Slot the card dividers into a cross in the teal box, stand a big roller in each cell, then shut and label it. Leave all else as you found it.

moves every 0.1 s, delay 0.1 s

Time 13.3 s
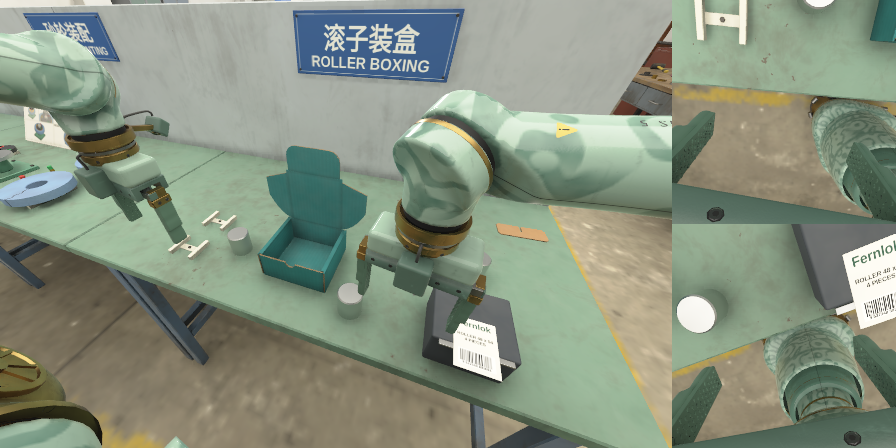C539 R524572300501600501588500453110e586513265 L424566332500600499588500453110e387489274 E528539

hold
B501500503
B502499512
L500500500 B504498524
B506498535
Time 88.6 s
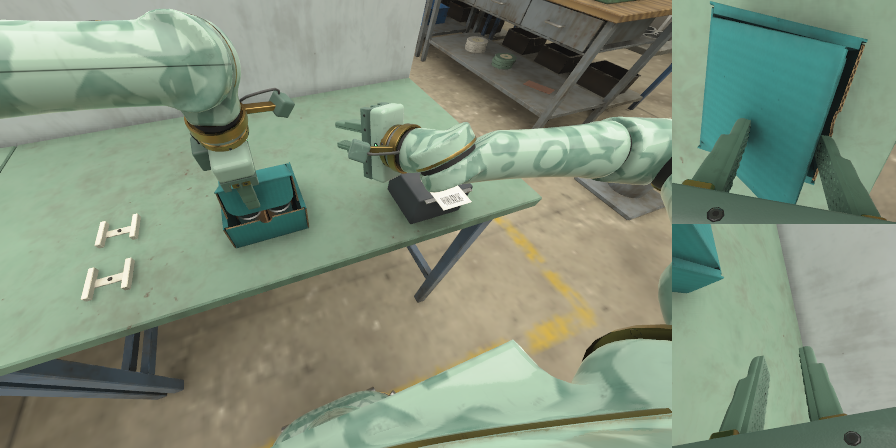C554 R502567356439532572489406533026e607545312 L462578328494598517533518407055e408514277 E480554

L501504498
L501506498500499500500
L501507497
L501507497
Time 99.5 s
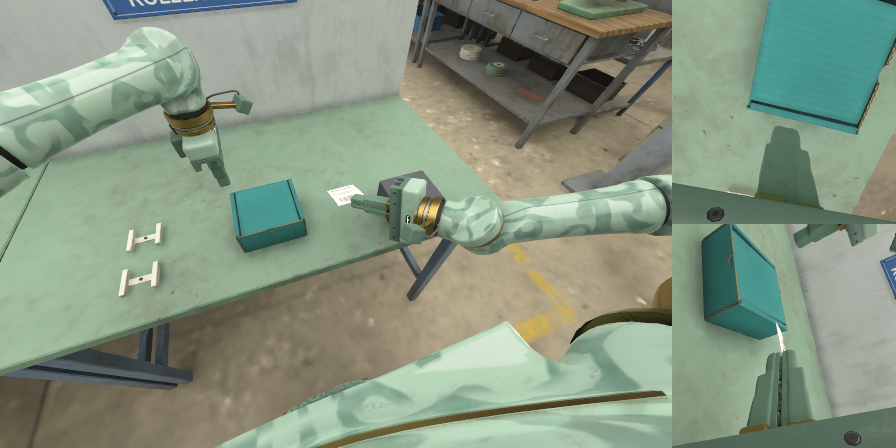C554 R503590335415525547490406532000e617551302 L442590346500600500535500406000e408536282 E480554

R451506502
R452506502
R451505501
R452505501e452515523
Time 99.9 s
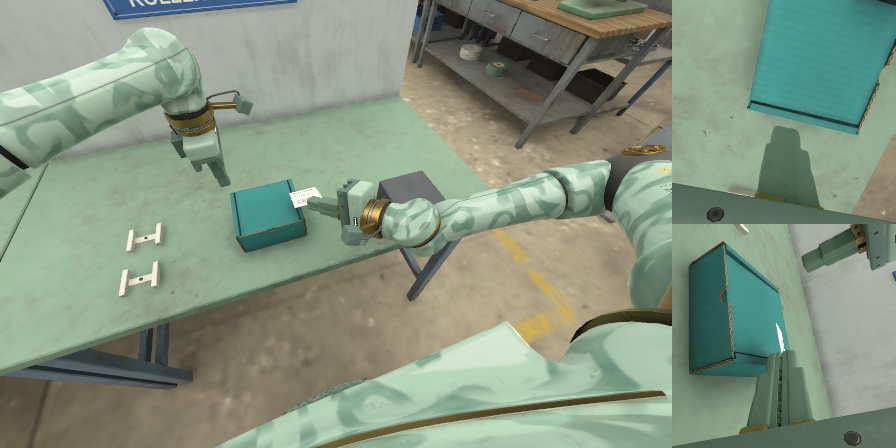C554 R481592336416526547489406532000e597560316 L442590346500600500535500406000e408536282 E480554

R453505502e453512520
R462504502e461510513
R473503501e472508508
R486501501e485504503
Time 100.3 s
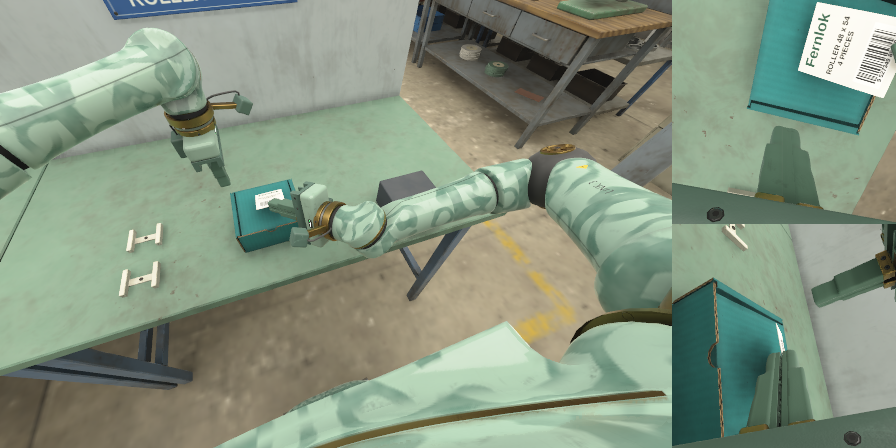C554 R465594337416526547488406532000e580564323 L442590346500600500535500406000e408536282 E480554

R495500500e495501501
hold
hold
hold
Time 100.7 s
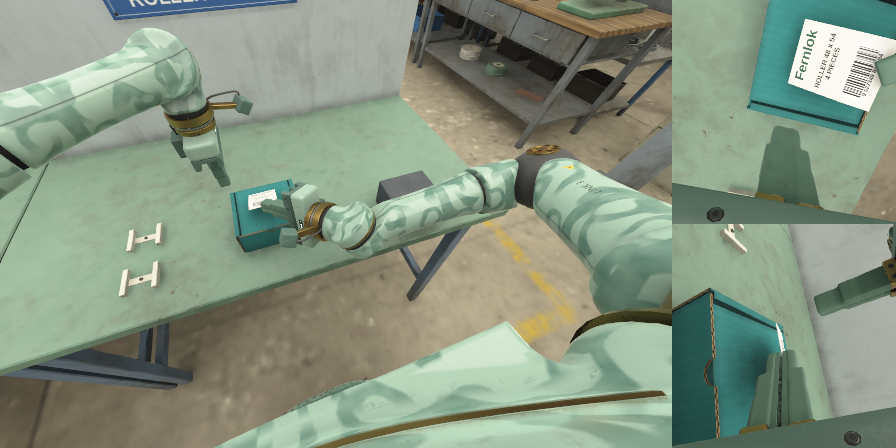C554 R463595337416526547489406532000e578564323 L442590346500600500535500406000e408536282 E480554

hold
hold
R501499500
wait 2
R500504500 L507504502
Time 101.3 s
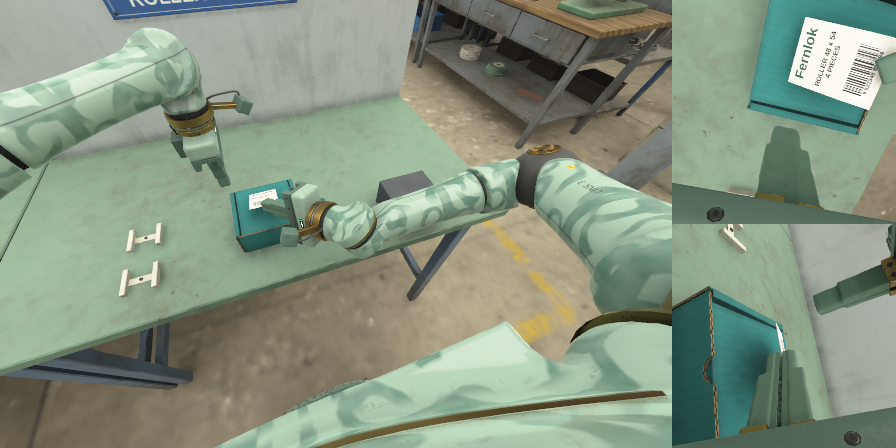C554 R463595337416526547489406532000e579564323 L442590346500600500535500406000e408536282 E480554

R500509501 L514510504
R500512501 L521516507
R500512501 L526519509500501501500
R500512501 L526521508
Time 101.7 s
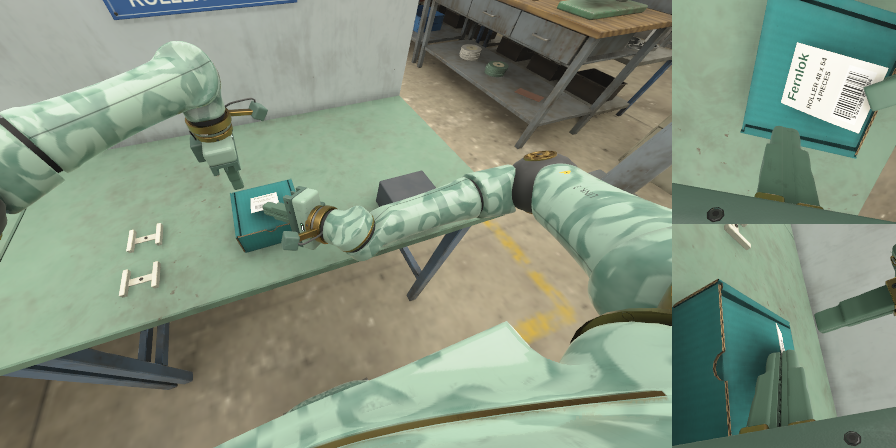C554 R463599338416526547489406532000e578567322 L451597349500600500534500406000e416539286 E480554

R500510501 L521520507
L513518504
R500501500 L506515502
L502514500
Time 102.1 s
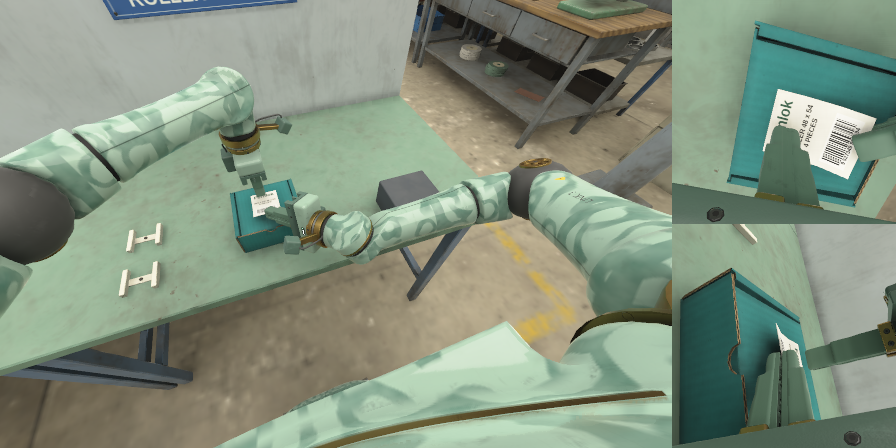C554 R463602338416526547489406532000e578569321 L457605351499600500534500406000e424544288 E480554

R500500499 L501512499
L500507499
hold
hold
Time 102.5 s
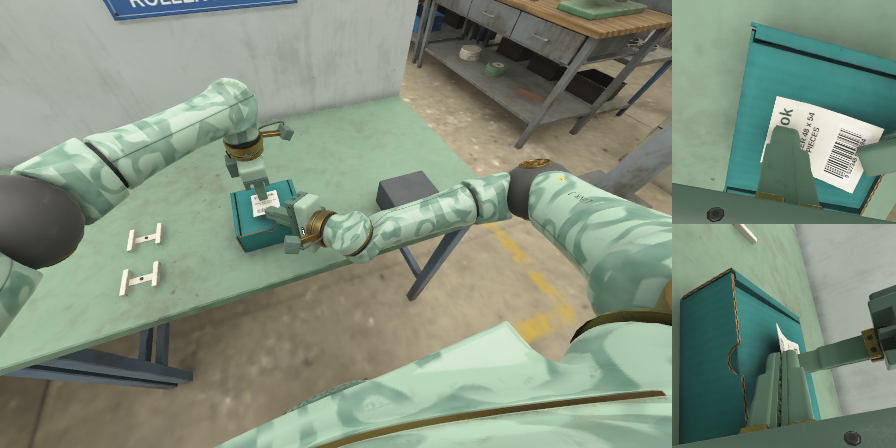C554 R463602338416526548489406532000e578569321 L457607351500600500534500406000e424546288 E480554

R500498499500500500513 L500505499
R500497500 L500504499
R500497499
R500498498
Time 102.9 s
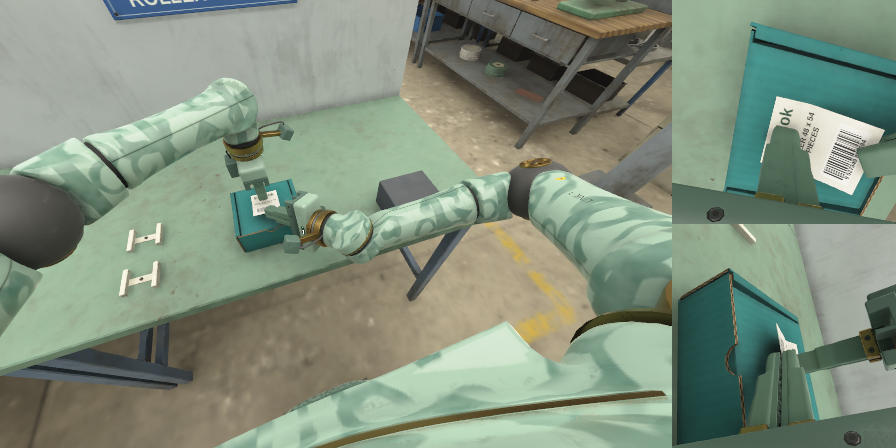C554 R463602338416526548489406532000e578569321 L457607351500600500534500406000e424545288 E480554

R502498492
R505498485
R509497482
R511494484e510498498
